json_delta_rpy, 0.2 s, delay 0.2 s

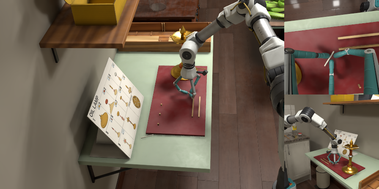R 379 -605 812, 0 0 -100, 65 76 0, 14, tips 0 -13 168, 12 7 168, -12 7 167. Base. Camera 384 891 2134, 12 -75 -65, -99 -8 -10

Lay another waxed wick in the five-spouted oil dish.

{}
